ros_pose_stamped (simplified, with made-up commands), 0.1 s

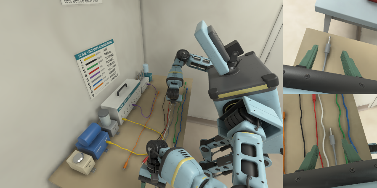R 395 -105 71, 2 -64 -77, -100 -4 0, 56. L 377 583 71, -2 65 -76, 100 3 -1, 56. Base. Camera 284 758 729, 35 -75 -56, -93 -37 -9
right_pose: {position: {x: 0.3949, y: -0.1053, z: 0.0708}, orientation: {x: 0.677, y: -0.652, z: 0.244, w: 0.237}}
right_gripper: {position: 0.0563}
left_pose: {position: {x: 0.3770, y: 0.5835, z: 0.0707}, orientation: {x: -0.654, y: -0.671, z: -0.241, w: 0.253}}
left_gripper: {position: 0.0562}
base: {forward: 0.0000, left: 0.0000, turn_left: 0.000}

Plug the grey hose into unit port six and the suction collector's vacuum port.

right_pose: {position: {x: 0.3949, y: -0.1063, z: 0.0699}, orientation: {x: 0.678, y: -0.652, z: 0.244, w: 0.237}}
right_gripper: {position: 0.0243}
left_pose: {position: {x: 0.3769, y: 0.5845, z: 0.0687}, orientation: {x: -0.655, y: -0.671, z: -0.241, w: 0.252}}
left_gripper: {position: 0.0242}
